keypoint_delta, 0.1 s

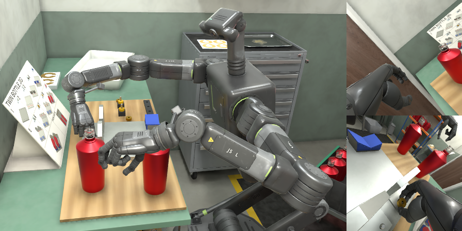R -294 709 1142, 0 100 0, 48 0 -88, 17, tips 14 30 124, 25 63 126, 6 61 124, -10 40 61, -21 39 55. L -119 524 716, -42 91 0, 91 42 2, 40, tips 15 -19 124, 24 -75 126, 7 -74 125, -10 -40 66, -21 -39 59. Base. Camera 762, 2 46 89, 100 -5 0

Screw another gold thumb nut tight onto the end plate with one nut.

R501499500509500484491500515t508547473i494472487m499480489r500500498l500500499 L500500500500500500500500500t500500500i500500499m500500500r500500499l501500500 B500500500
